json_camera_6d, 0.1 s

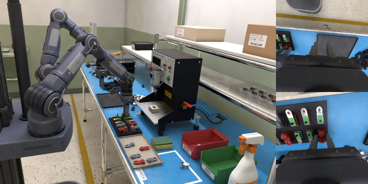R -74 128 1353, -5 94 33, -35 -33 88, 28. L -241 -40 1469, -4 94 34, -34 -33 88, 30. Base. Camera 622, 5 -94 -34
{"right": {"position": [-0.074, 0.128, 1.353], "rotation": [-0.937, 0.075, -0.341, -0.346, -0.329, 0.879], "gripper": 0.028}, "left": {"position": [-0.241, -0.040, 1.469], "rotation": [-0.938, 0.080, -0.337, -0.344, -0.332, 0.878], "gripper": 0.030}, "base": [0.000, 0.000, 0.000]}

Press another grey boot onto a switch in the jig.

{"right": {"position": [-0.073, 0.120, 1.350], "rotation": [-0.938, 0.076, -0.339, -0.345, -0.329, 0.879], "gripper": 0.036}, "left": {"position": [-0.241, -0.040, 1.469], "rotation": [-0.938, 0.080, -0.337, -0.344, -0.332, 0.878], "gripper": 0.030}, "base": [0.000, 0.000, 0.000]}
